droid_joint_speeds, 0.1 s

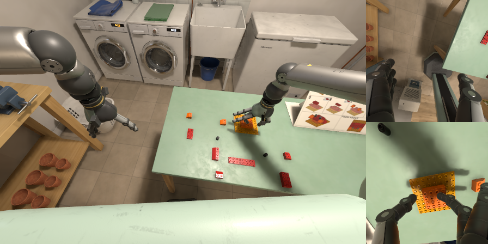R joints 89 54 -113 86 -66 1 50, 537 -395 888, 0 -1 -100, 30 95 -1, 42, tips 0 -31 145, 23 102 129, 0 29 146, -23 102 130. L joints 123 50 -122 129 -72 12 -105, 422 243 1060, 0 0 -100, 0 -100 0, 126, tips 0 76 145, 23 -74 147, 0 -74 147, -23 -74 147. Torso joints 814. Base. Camera 128 -2 1528, 56 -2 -83, -4 -100 0

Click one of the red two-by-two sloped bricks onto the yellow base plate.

[-0.01, 0.72, 0.12, 0.50, -0.12, -0.20, 1.09, 0.65, 0.000, 0.000, 0.000, 0.000, 0.000, 0.000, 0.000, 0.000, 0.000, 0.000, 0.000, 0.000, -0.01, 0.00, -0.01, -0.01, 0.01, -0.01, -0.01, 0.00, 0.000, 0.000, 0.000, 0.000, 0.000, 0.000, 0.000, 0.000, 0.000, 0.000, 0.000, 0.000, 0.004, 0.000, 0.000, 0.00]
